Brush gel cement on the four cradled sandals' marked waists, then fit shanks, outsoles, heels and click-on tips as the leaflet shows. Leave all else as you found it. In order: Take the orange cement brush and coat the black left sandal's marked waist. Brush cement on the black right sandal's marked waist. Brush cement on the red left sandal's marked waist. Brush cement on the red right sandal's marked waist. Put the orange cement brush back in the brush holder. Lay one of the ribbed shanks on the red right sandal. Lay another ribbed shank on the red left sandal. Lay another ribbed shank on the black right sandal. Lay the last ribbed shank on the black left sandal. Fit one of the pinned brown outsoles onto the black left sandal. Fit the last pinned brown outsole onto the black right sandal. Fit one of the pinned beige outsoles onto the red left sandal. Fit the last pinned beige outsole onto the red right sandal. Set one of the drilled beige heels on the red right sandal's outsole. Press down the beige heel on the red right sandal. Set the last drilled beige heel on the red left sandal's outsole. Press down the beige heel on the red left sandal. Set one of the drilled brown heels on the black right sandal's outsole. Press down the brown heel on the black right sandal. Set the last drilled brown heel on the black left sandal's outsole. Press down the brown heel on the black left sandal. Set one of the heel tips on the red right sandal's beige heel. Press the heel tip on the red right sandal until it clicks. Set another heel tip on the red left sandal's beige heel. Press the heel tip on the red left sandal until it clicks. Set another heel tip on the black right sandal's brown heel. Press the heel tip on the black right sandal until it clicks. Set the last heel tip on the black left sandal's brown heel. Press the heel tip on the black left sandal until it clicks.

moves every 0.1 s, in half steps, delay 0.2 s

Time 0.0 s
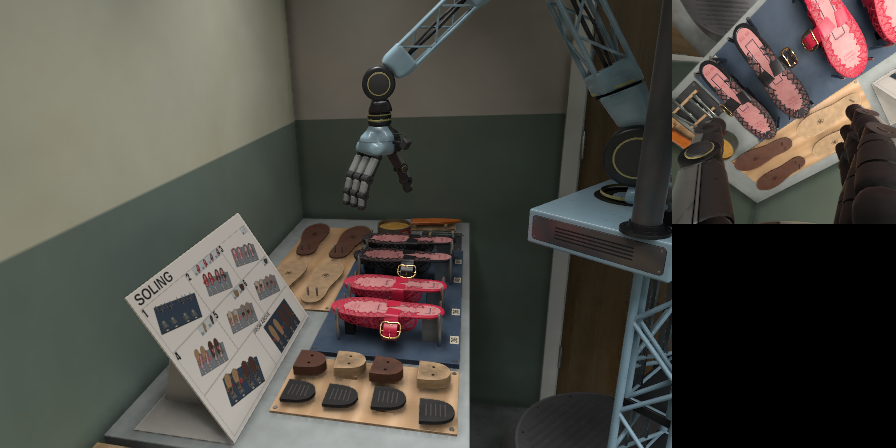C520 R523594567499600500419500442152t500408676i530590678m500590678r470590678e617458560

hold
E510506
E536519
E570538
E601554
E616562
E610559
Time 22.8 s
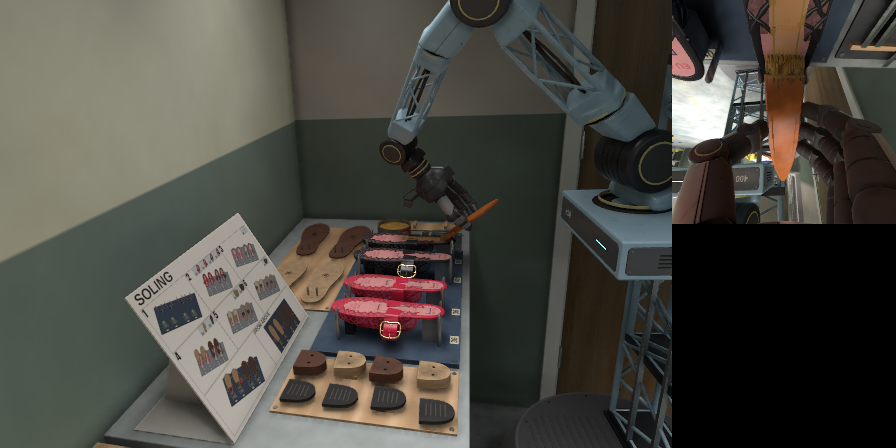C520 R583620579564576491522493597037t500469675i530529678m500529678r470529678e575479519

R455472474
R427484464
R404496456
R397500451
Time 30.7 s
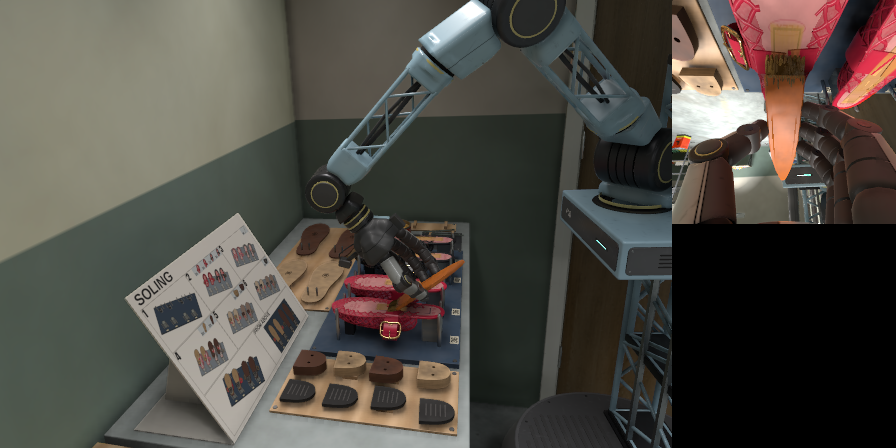C520 R539621484564576491522493597037t500469675i530529678m500529678r470529678e577488476

R562500485
R559498487
R554498487
R544488490
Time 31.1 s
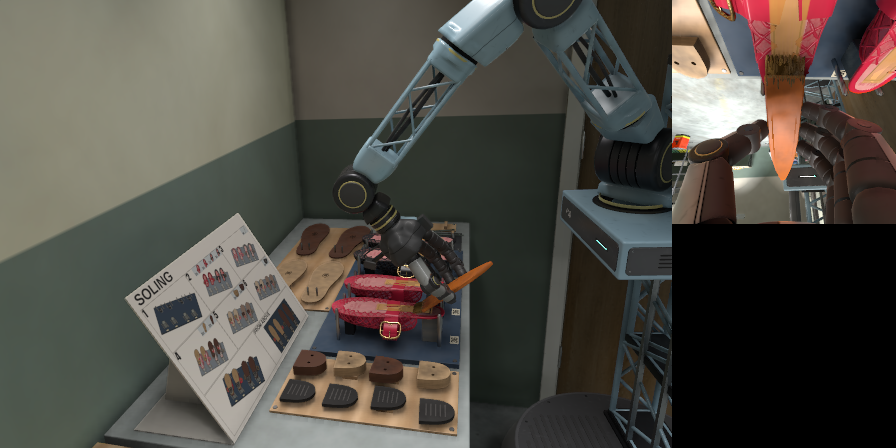C520 R551622481564577491522493597037t500469675i530529678m500529678r470529678e584482475

R532478492
R520470496
R512470498e522484499
R504478498
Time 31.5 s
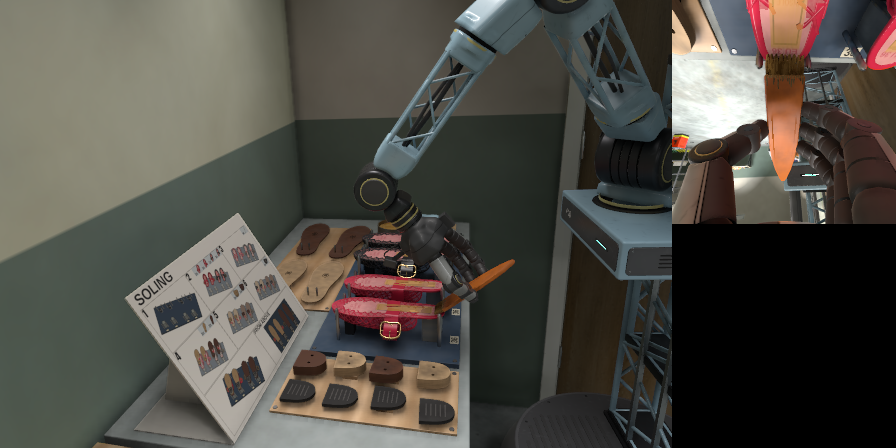C520 R560619479564577491522493597037t500469675i530529678m500529678r470529678e590477475

R501488497
R500496500
hold
hold
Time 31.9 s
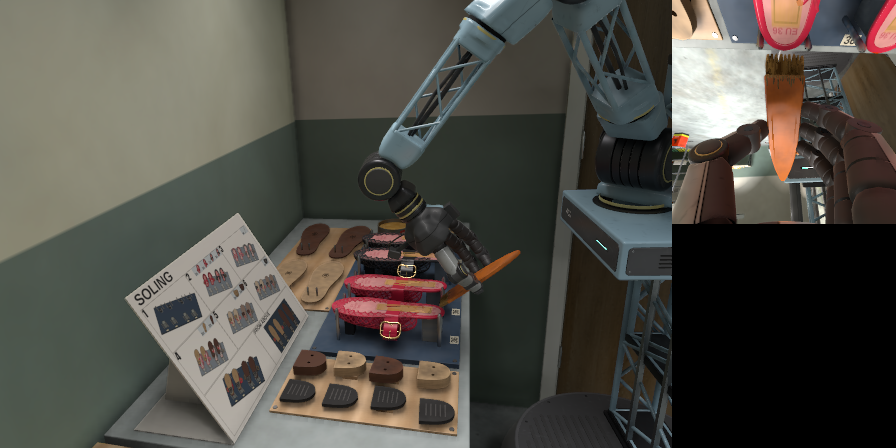C520 R561615479564576491522493597037t500469675i530529678m500529678r470529678e592476475

hold
R500498504
R501498511
R501496531502500504500
R504496554503500505500
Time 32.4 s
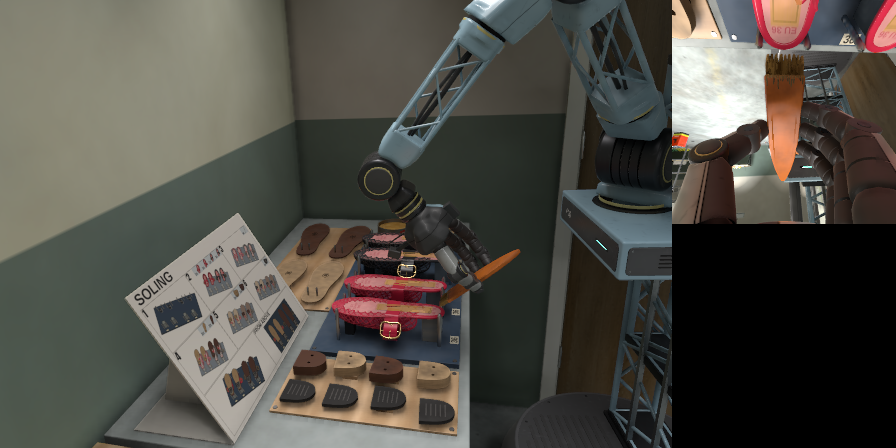C520 R561615480564576491522493597037t500469675i530529678m500529678r470529678e592475475

R506498583503500510500
R508502604502500512500
R506504617503500514500
R508506621505498513500
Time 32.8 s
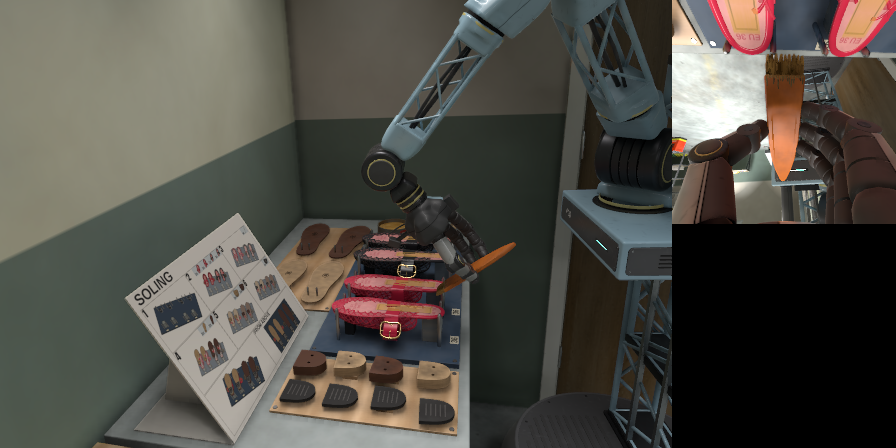C520 R562615494559580492523493597037t500469675i530529678m500529678r470529678e593472481

R508508621505498513500
R510508620505498513500
R509508622505498513500
R509508622505498513500
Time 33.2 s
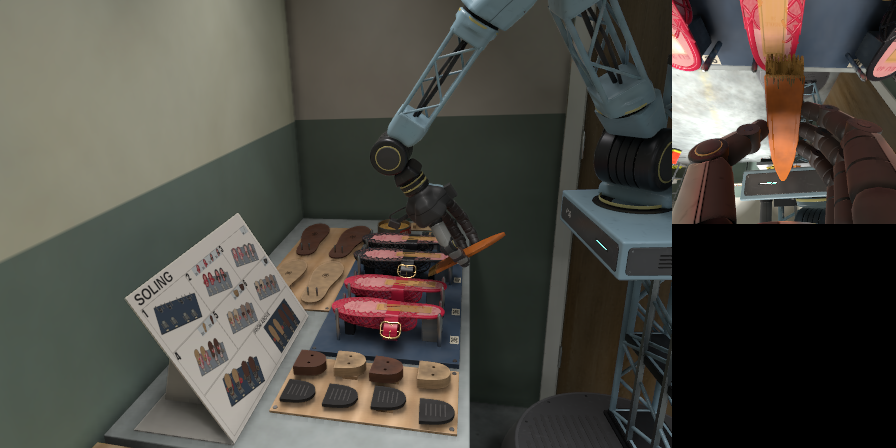C520 R563616519552585494523493597037t500469675i530529678m500529678r470529678e593469491

R507508623505500513500e490496541
R509508622505500513500e489498542
R509508622505498513500e488498545
R509508622505498513500e488500550
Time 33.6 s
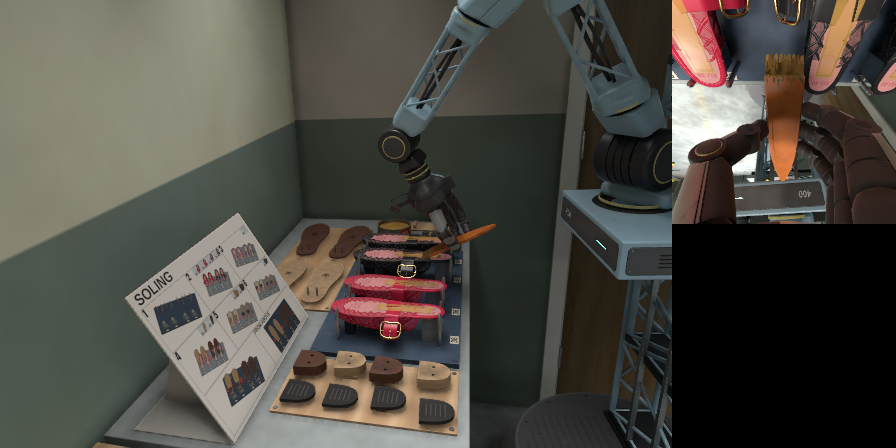C520 R565618543544590496524493597037t500469675i530529678m500529678r470529678e592467500

R506510622505498513500
R508510621505500513500
R508510621505500513500
R509508622505498513500
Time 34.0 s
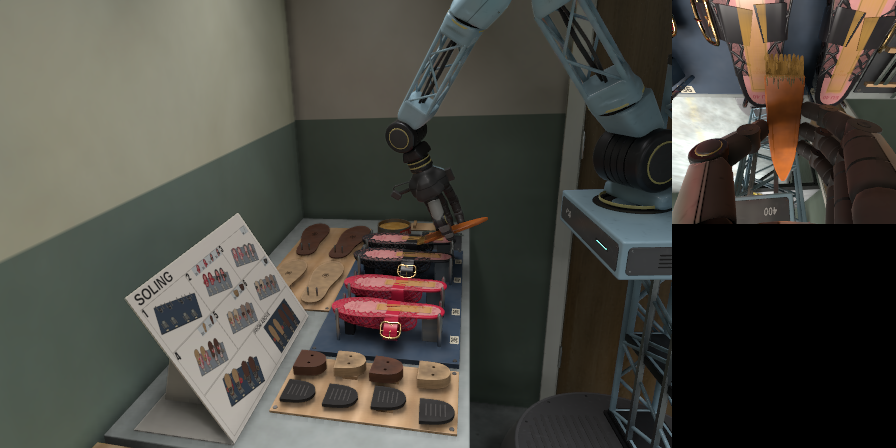C520 R566620567536593498524493597037t500469675i530529678m500529678r470529678e588468511

R506508622506498515500
R506508622506498515500
R508510621503500514500
R508514621503500514500
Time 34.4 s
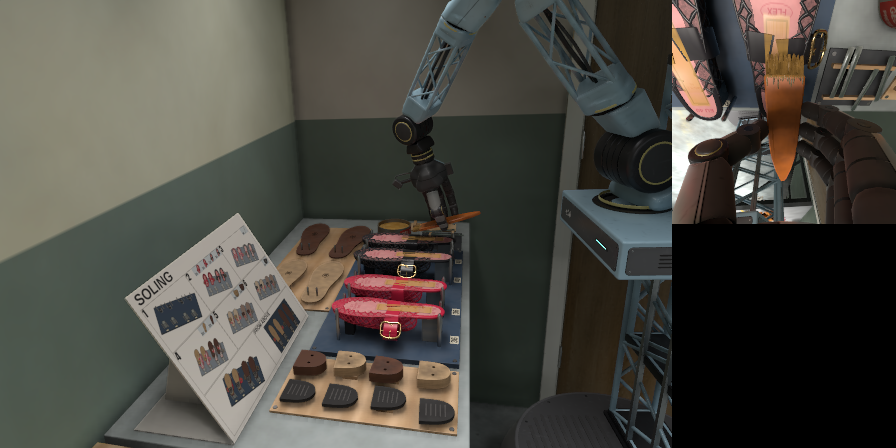C520 R568622592527596500524493597037t500469675i530529678m500529678r470529678e586469525

R508518621505500513500
R507522619506500515500
R508526616505498513500
R509530618505498513500
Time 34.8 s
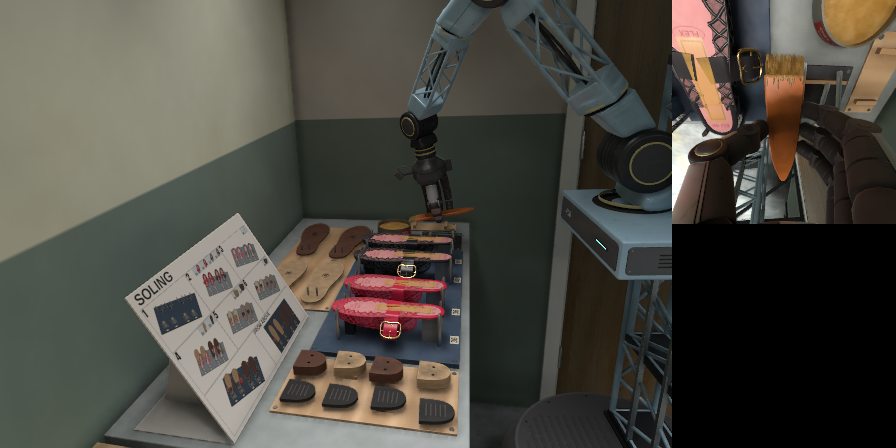C520 R569626616519598502524493597037t500469675i530529678m500529678r470529678e584473541

R506532617505500513500
R507534614503500514500
R508536613503500514500
R507536607505500513500
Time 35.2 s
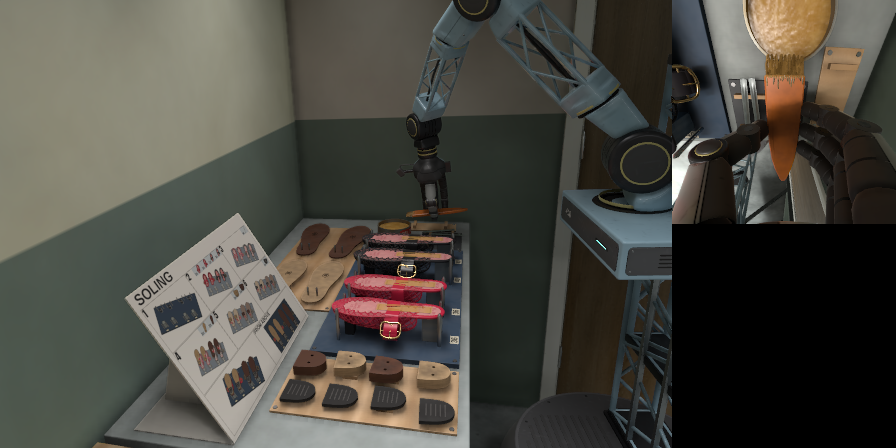C520 R570632639511599504524493597037t500469675i530529678m500529678r470529678e584479560

R504532588504500512500
R503524564503500510500
R502516538
R500508516502500504500
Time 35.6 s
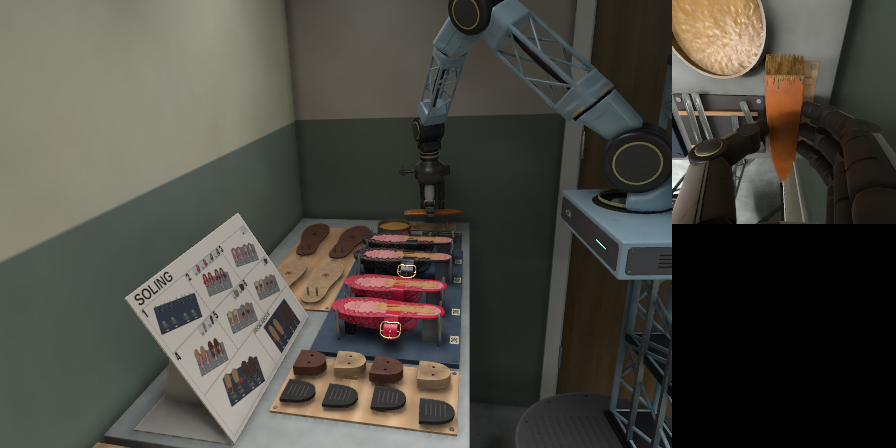C520 R572638658503600506525494597037t500469675i530529678m500529678r470529678e586486576

hold
hold
hold
Rt500523493m500484495r500486496
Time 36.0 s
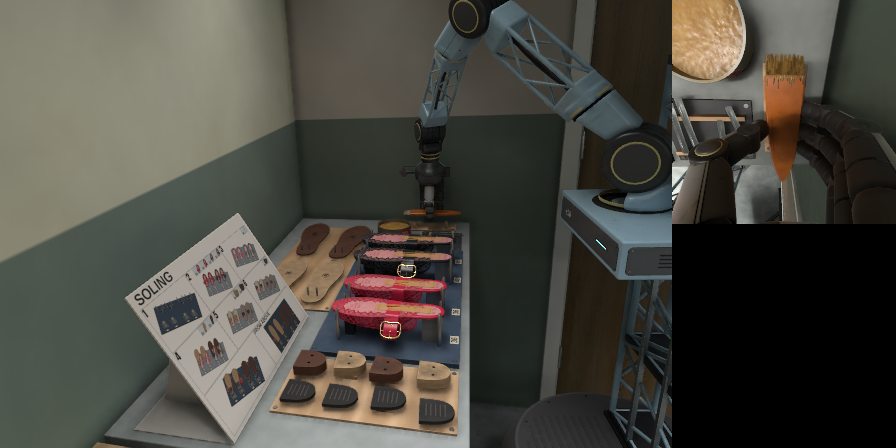C520 R572639660502600507525493597037t500469675i530529678m500529678r470529678e587486578

hold
R499500498
hold
hold
hold
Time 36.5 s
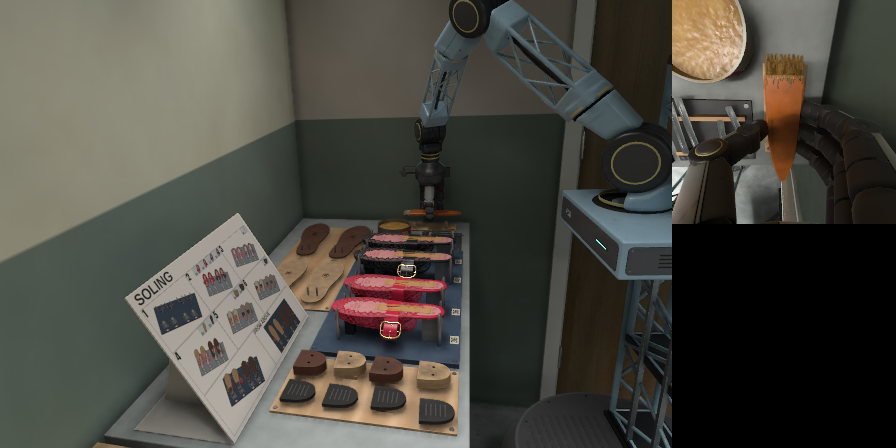C520 R571639660502600507525493597037t500468676i530529678m500529678r470528678e587486578

R500502500
R500506500
R500516500
R500524500497500499500
R501530502
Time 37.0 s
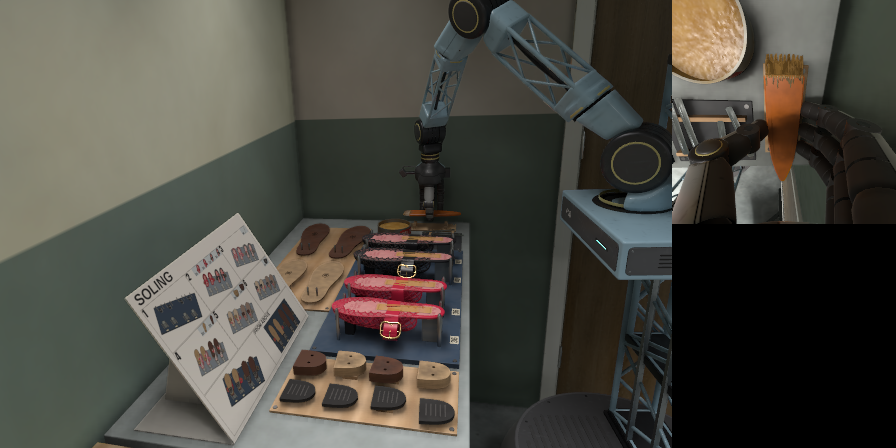C520 R571640660502600507525493597037t500468676i530529678m500529678r470528678e586487579

R499530503
R501524502
R500518500
hold
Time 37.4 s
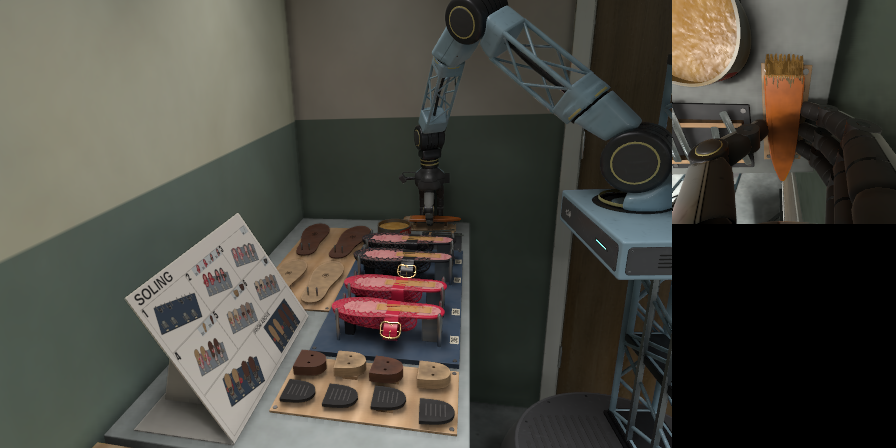C520 R571646660502600505525494597037t500468676i530529678m500529678r470528678e585491582

R500502500
hold
hold
Rt500512496i500493498m500493498r500493498
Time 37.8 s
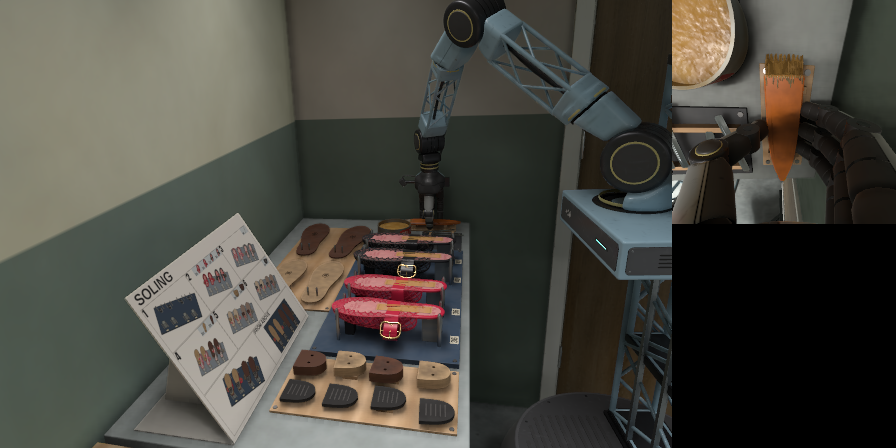C520 R571648660502600505525494597037t500468676i530529678m500529678r470528678e585491582

Rt500499500i500499500m500499500r500499500
Ri500501500m500501500r500501500
hold
Rt500501500i500502500m500501500r500502500
Rt500500499m500501500
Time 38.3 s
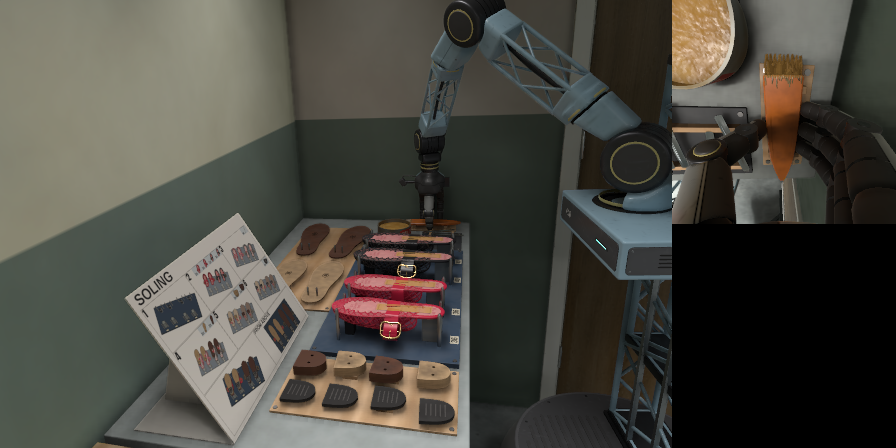C520 R571648660502600505525494597041t500465676i530530678m500530678r470529678e585491582

Rt500496500i500505500m500505500r500505500
Rt500491500i500508500m500510500r500509500
Ri500508500
Rt500495500m500505500
hold
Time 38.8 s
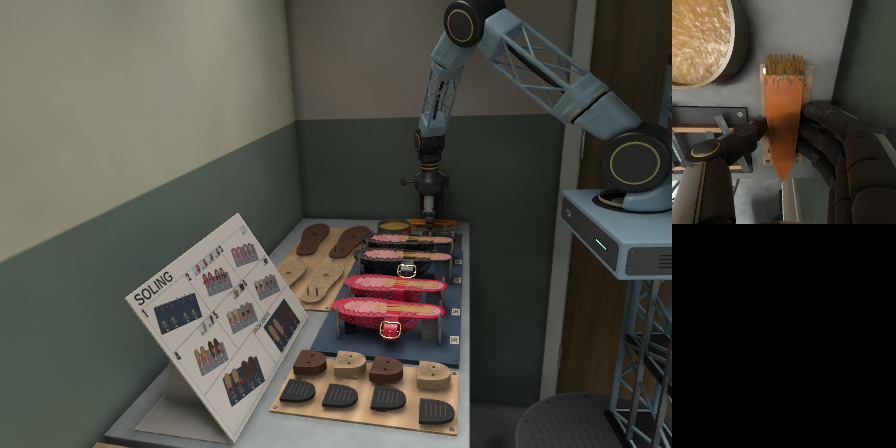C520 R571648660502600505525494597052t500461676i530536678m500537678r470536678e585491582

hold
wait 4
R500496500
R500488500
R499474494
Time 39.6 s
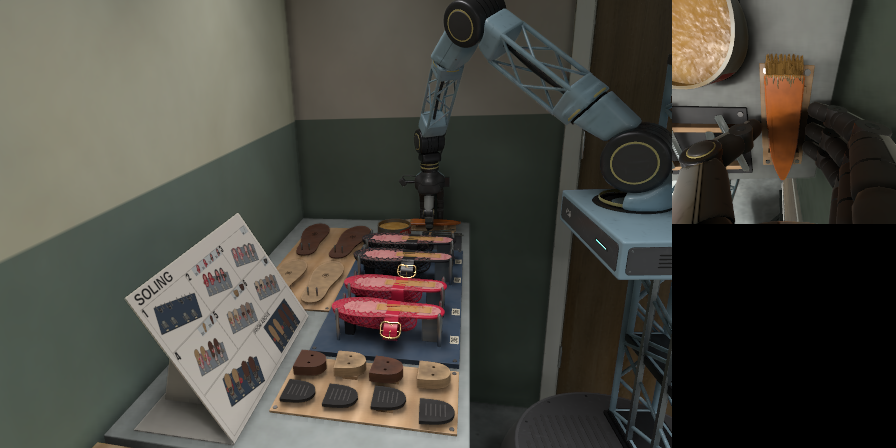C520 R571648660502600505525494597058t500458676i530539678m500540678r470539678e585491582

R498460483
R492448464
R485442442
R480446429e502454427
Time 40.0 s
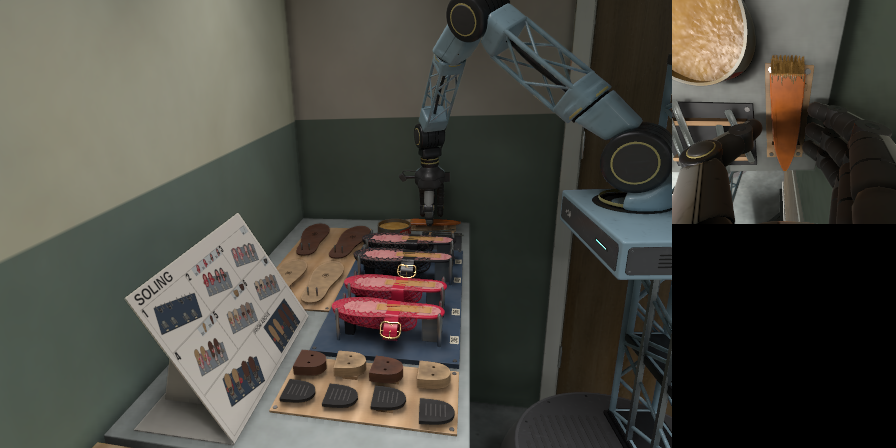C520 R571641657502600506525494597058t500458676i530539678m500540678r470539678e586486577

R483456430
R487470446
R492482468
R496492484
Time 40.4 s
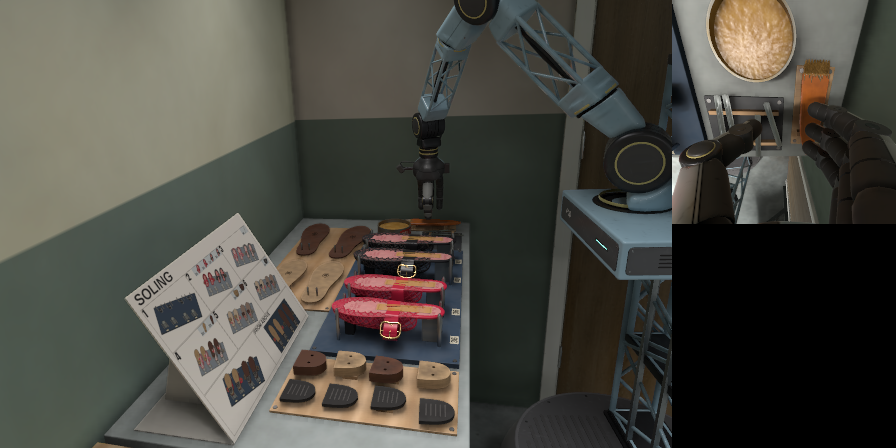C520 R567631644502600506525494597058t500458676i530539678m500540678r470539678e587478564

hold
hold
R498500501
hold
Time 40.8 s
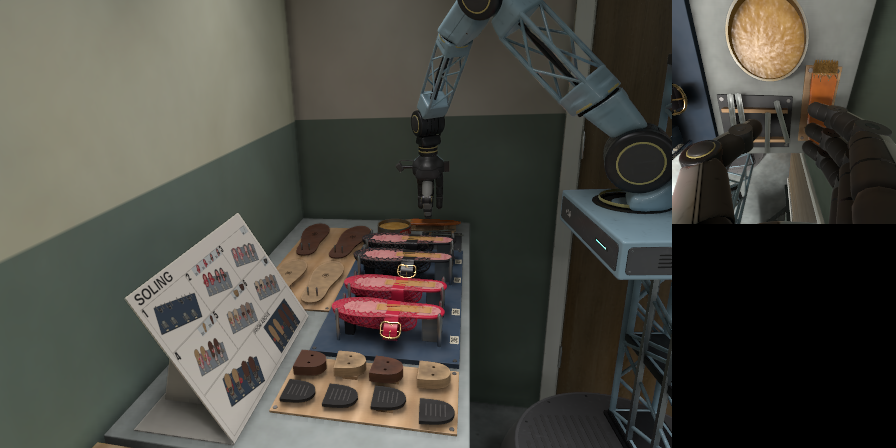C520 R567630642502600506525494597058t500458676i530539678m500540678r470539678e588477563

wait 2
Ri500501500r500501500
R503500501t500493503i500512502m500507502r500512502
Rt500476505i500536502m500524504r500537501
Rt500460503i500565491m500540502r500565491
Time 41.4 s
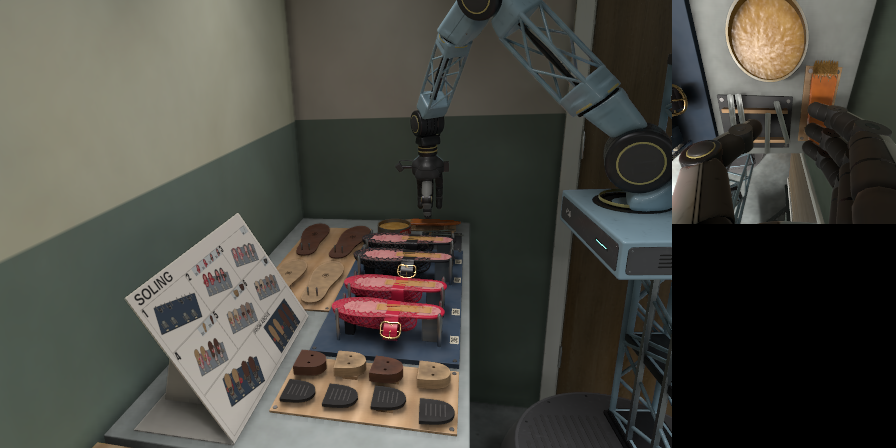C520 R567631642502600505525494597059t500458676i530540678m500540678r470540678e587477563

Rt500458498i500572477m500542498r500572477
Ri500549478m500529496r500550478
Rt500482495i500520487r500523486
Rt500492497i500508493m500505498r500508493
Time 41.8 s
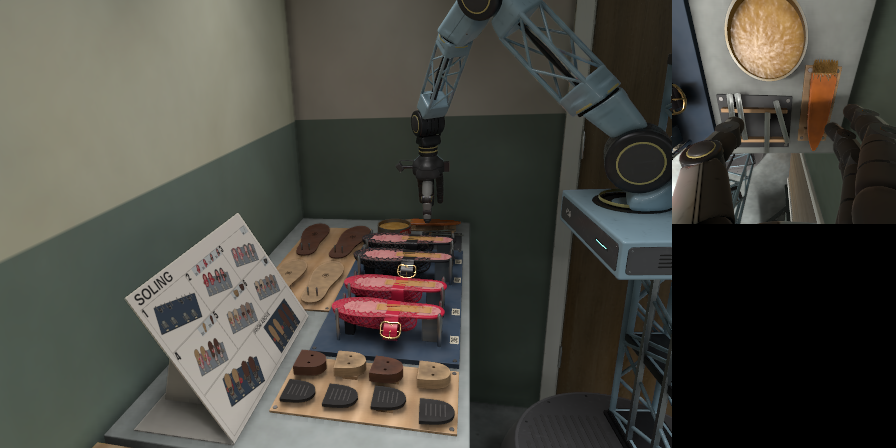C520 R567631642502600505525494597139t500419680i530610668m500582681r470610668e588477563

hold
Rt500500499m500499499
R499500498t500504500m500495500
R498500496500504500500t500507500m500492500
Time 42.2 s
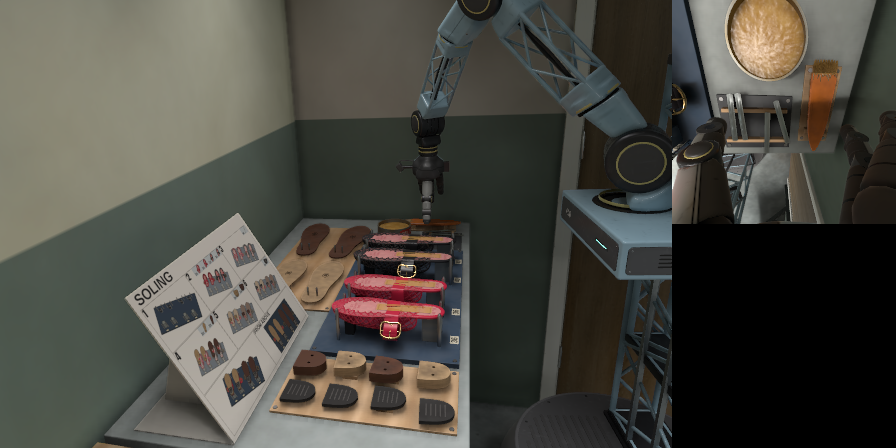C520 R567631642502600505525494597152t500408676i530623658m500590678r470623658e588477563

R499500494500512500500t500510500m500491500
R501500488500520500500t500510499m500490500
R501502486501528502500t500509499m500490500
R501504481501534502500t500507500m500489500
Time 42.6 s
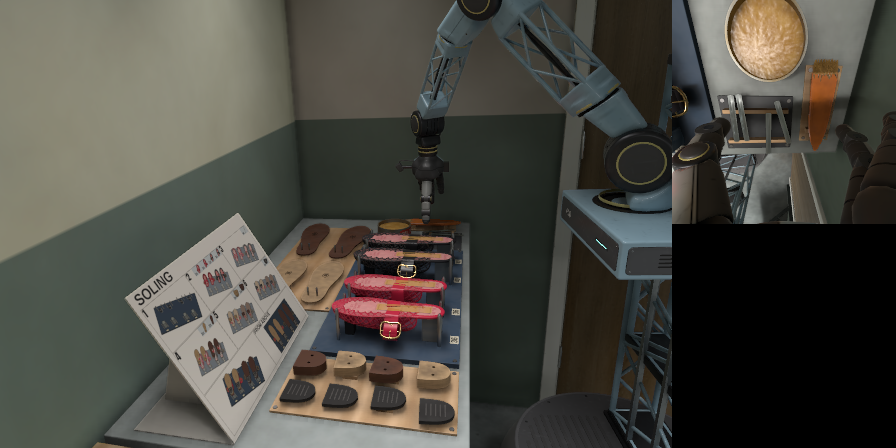C520 R567631641503600505530494595140t500417677i530624657m500580678r470624657e587477561

R500504479500538500500t500506500m500490500
R499504478498538501500t500506500m500496500
R500502479499538503500t500507500m500497500
R503502480501538502500t500499500i500500501m500494500r500499501
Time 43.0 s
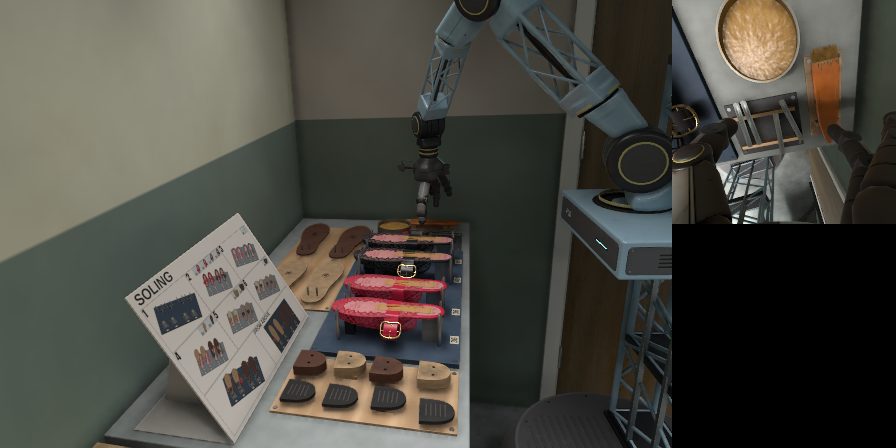C520 R567631637503600505552495585119t500426676i530624657m500568678r470624657e584478557

R500502479500538500500t500506501i500495504m500481500r500496503
R499504478498538501500t500499499i500500501m500499500r500501500
R500504479499538503500t500503499m500505500
R502504478499538503500t500503499m500508500
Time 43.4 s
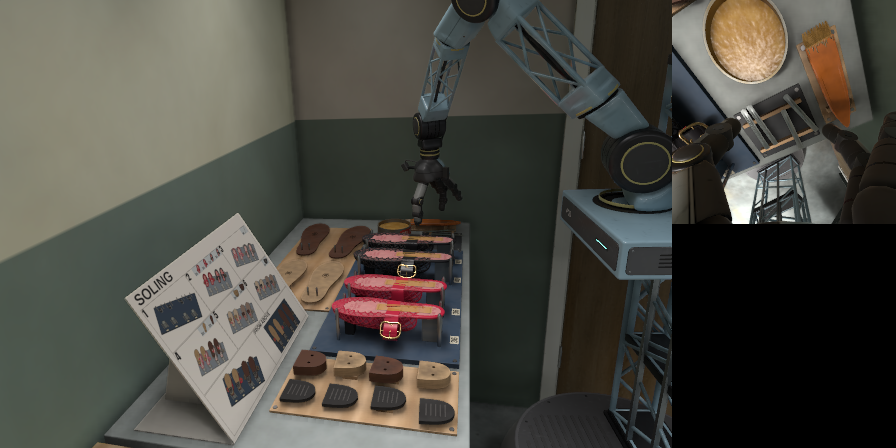C520 R567632633503600503573496569104t500430677i530621660m500557678r470622658e581478553

R499502478500538500500t500502500i500504496m500505500
R499504478500538500500i500502498
R500502479498538501500i500502498
R500502479499538503500i500504497
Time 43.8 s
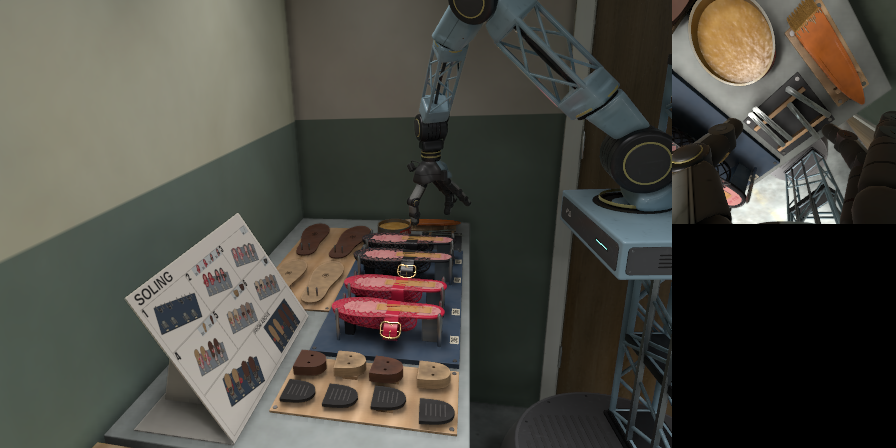C520 R567633629502600502588497546109t500432676i530623659m500565679r470625656e579479549

R500502479499538503500
R500504479500538500500i500502498
R502504478500538500500
R500504479498538501500
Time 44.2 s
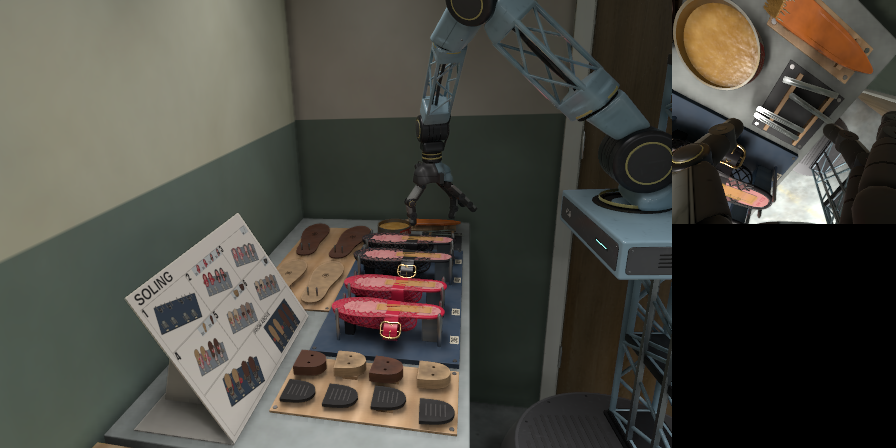C520 R567633625501600501598499521110t500432676i530625657m500566679r470625656e577480545

R499504478499538503500
R500504479499538503500
R500508479500536500500
R502512483500532500500
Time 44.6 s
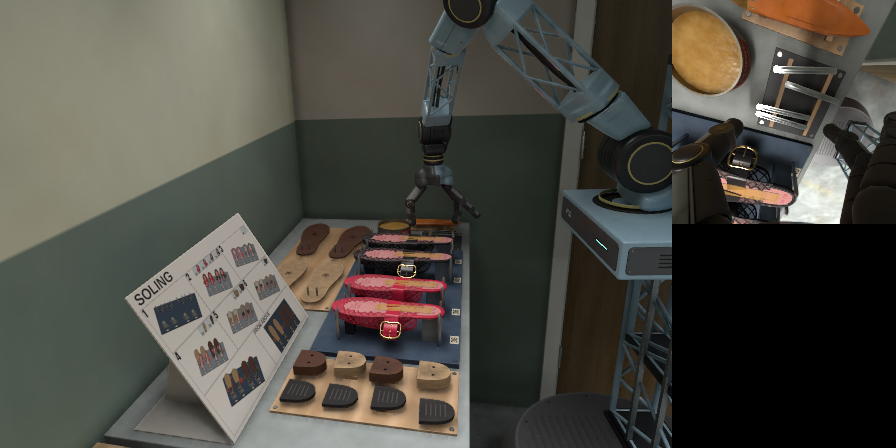C520 R567634620500600500600500494110t500432676i530625657m500566679r470625656e575480541

R500518487500522500500
R501520493498514501500
R500518496
R502512499500502500500
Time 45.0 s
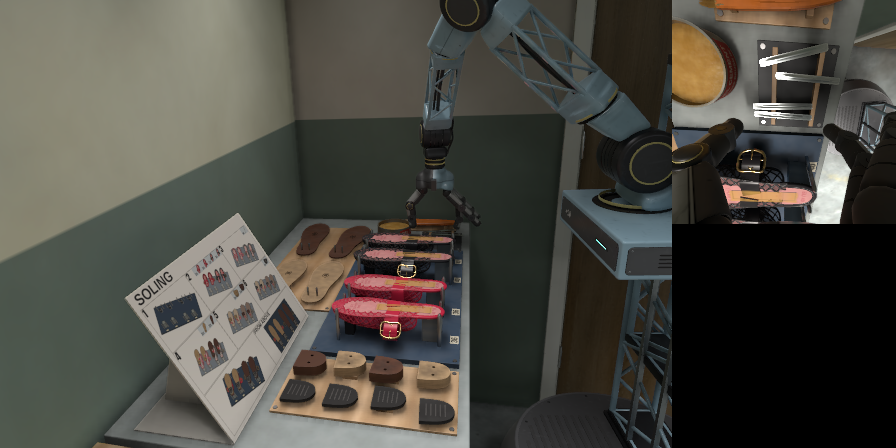C520 R567637617500600500597500474110t500432676i530625657m500566679r470625656e572483539

hold
R500500500
hold
hold
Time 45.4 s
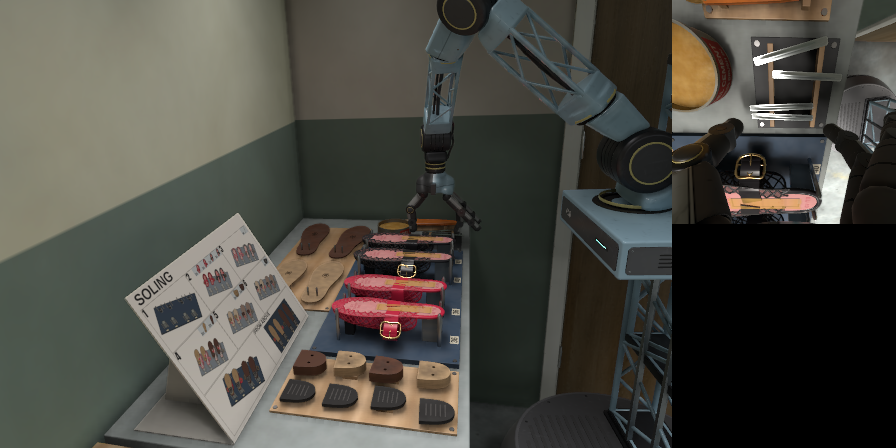C520 R567639617500600500596500473110t500432676i530625657m500566679r470625656e572483540

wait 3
R500504500
R502514499
R503522501
R503526501
R502526499
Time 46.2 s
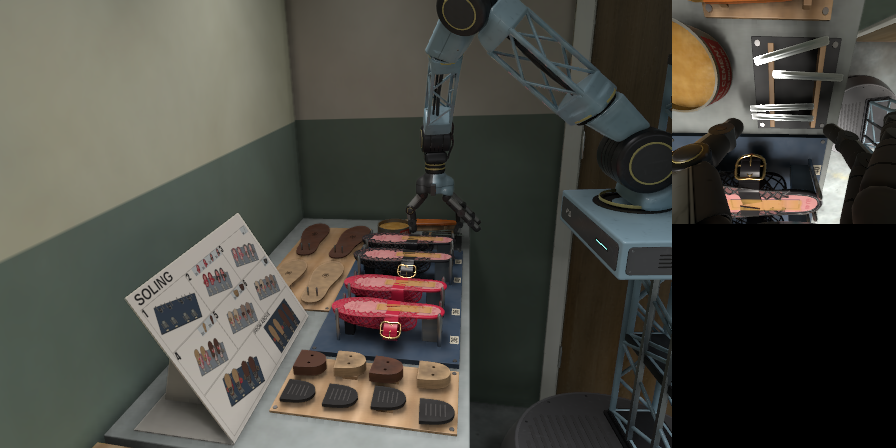C520 R567641617500600500596500473110t500432676i530625657m500566679r470625656e571485541

R501522497
R502516499
R501508502
hold
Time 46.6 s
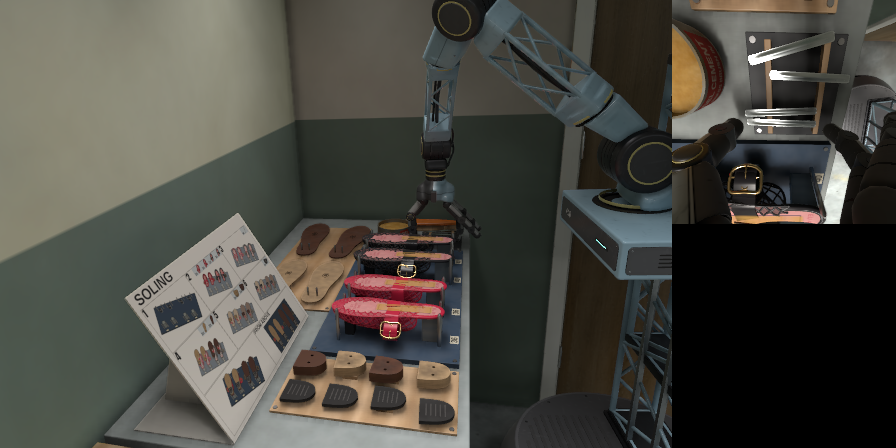C520 R568645617500600500596500473110t500432676i530625657m500566679r470625656e569487544

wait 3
R499500498
hold
R499500498
hold
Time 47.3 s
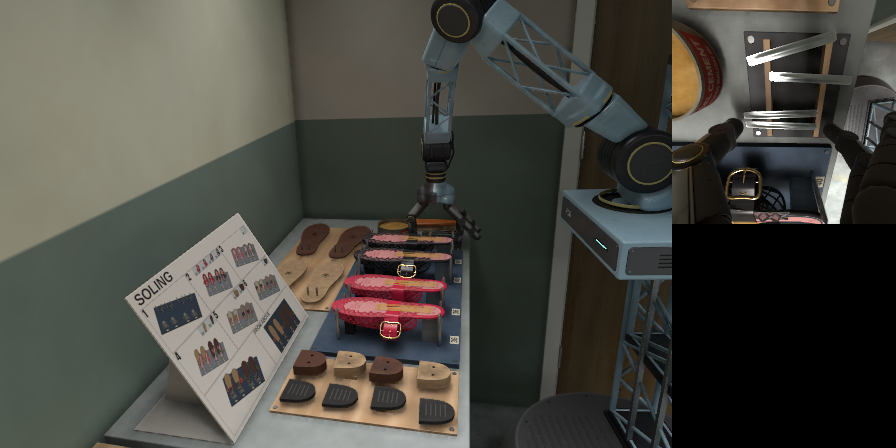C520 R568646617500600500596500473110t500432676i530625657m500566679r470625656e569487544

hold
Rt500504500m500498500
Rt500507500m500495500
Rt500510500m500491500
Rt500510500m500489500
Rm500489500
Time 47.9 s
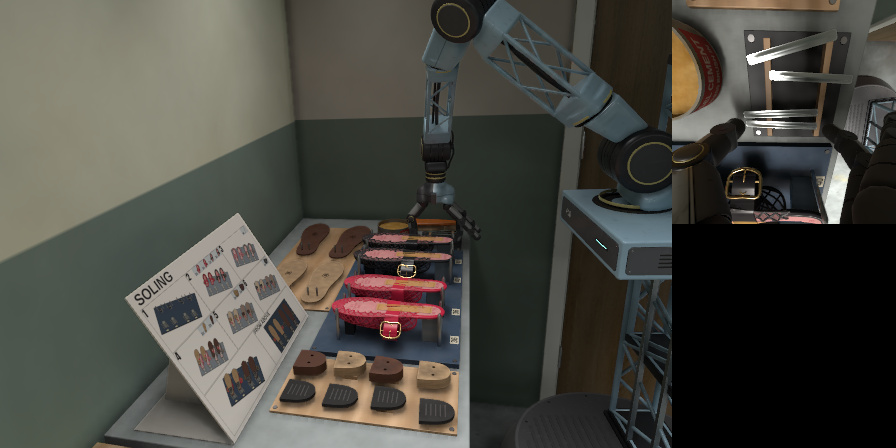C520 R568646617500600500596500473101t500437676i530625657m500561679r470625656e569487544

Rt500505500m500489500
Rt500505500m500490500
Rt500506500m500495500
Rt500508500m500496500
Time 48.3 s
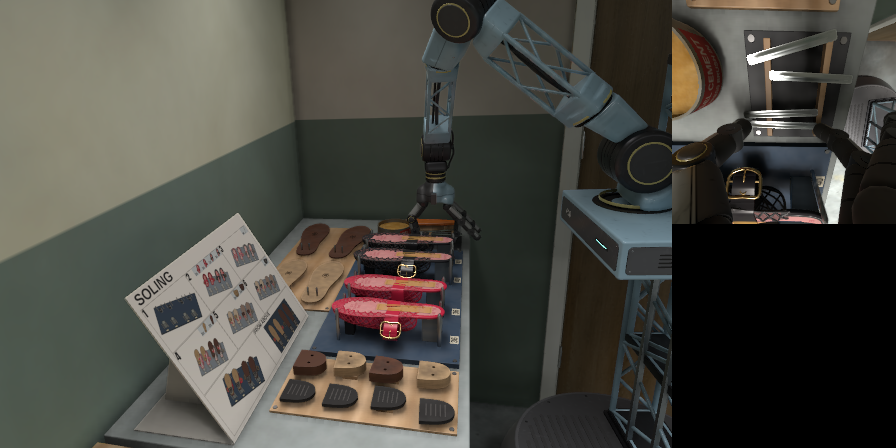C520 R568646617500600500596500473081t500444676i530625657m500549679r470625656e569487544

Rt500504500
Rt500504500
Rt500502499i500498502m500495499r500498502
Ri500494505m500494499r500495504
Ri500493506r500494505
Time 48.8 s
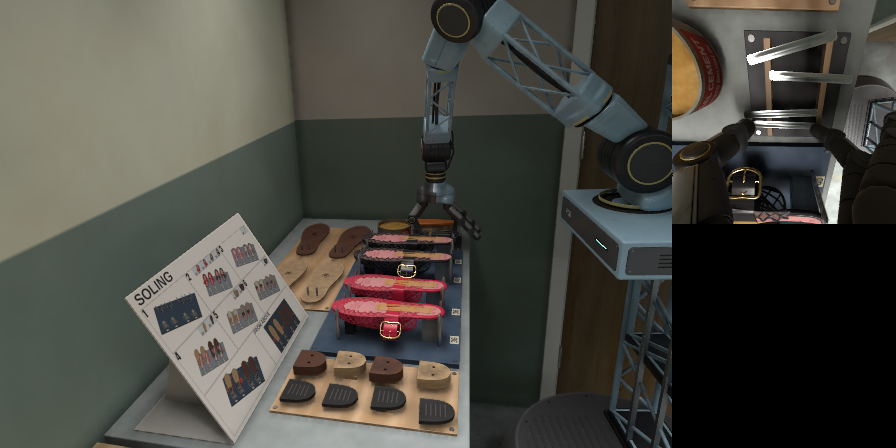C520 R568646617500600500596500473075t500449676i530625657m500547679r470625657e569487544

Rt500503500i500494505r500494505
Ri500493505r500493506
Rr500493505
Ri500495503r500496503
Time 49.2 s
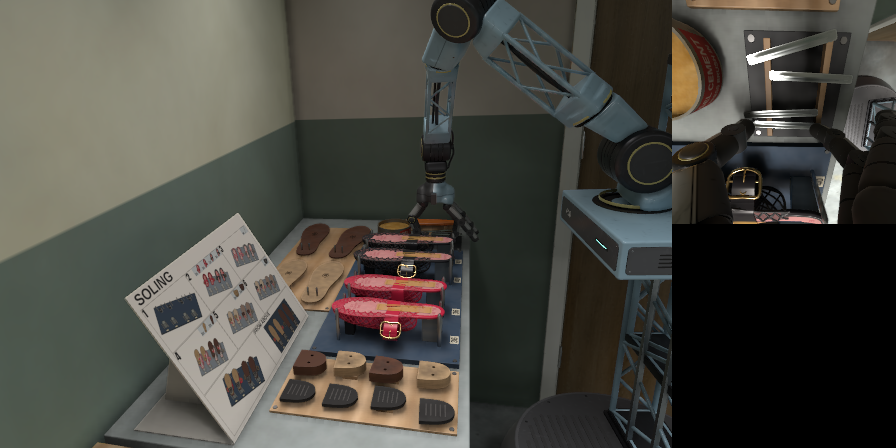C520 R568646617500600500596500473075t500448676i530617663m500546678r470618663e569487544

R500498500i500496502r500500499
R500496500r500498501
R500490500e500498491
R499480498e503492485
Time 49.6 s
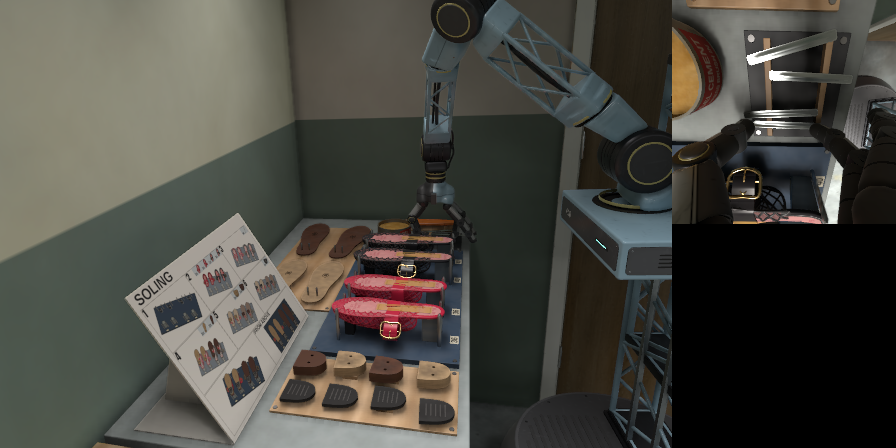C520 R568646617500600500596500473075t500448676i530611667m500546678r470614665e569487544

R499460494e514478475
R496442488e525466462
R492426472500498500500e535456443
R485420456e541452428
